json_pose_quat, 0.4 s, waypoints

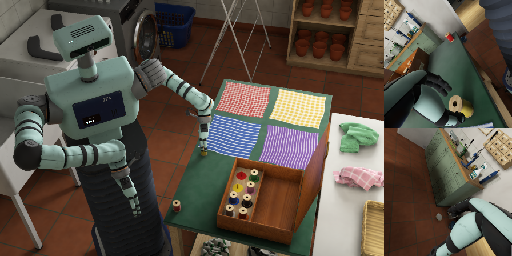R 403 4 270, 0 0 -100, 100 0 0, 81, tips 13 -10 103, 18 89 104, 3 90 105. L 63 421 57, 0 -1 -100, -94 35 0, 44, tips 12 -11 105, 18 -67 105, 3 -67 106. Base. Camera 1386 -110 1550, -68 25 -69, 39 92 -5
{"right": {"position": [0.403, 0.004, 0.270], "rotation": [0.000, 0.707, 0.708, -0.001], "gripper": 0.081, "thumb": [0.013, -0.010, 0.103], "index": [0.018, 0.089, 0.104], "middle": [0.003, 0.090, 0.105]}, "left": {"position": [0.063, 0.421, 0.057], "rotation": [0.003, 0.570, -0.822, 0.004], "gripper": 0.044, "thumb": [0.012, -0.011, 0.105], "index": [0.018, -0.067, 0.105], "middle": [0.003, -0.067, 0.106]}, "base": [0.000, 0.000, 0.000]}

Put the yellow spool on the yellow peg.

{"right": {"position": [0.404, 0.005, 0.270]}, "left": {"position": [0.064, 0.422, 0.038], "rotation": [0.003, 0.570, -0.822, 0.001], "thumb": [0.013, -0.011, 0.104], "index": [0.018, -0.068, 0.105], "middle": [0.003, -0.066, 0.105]}}
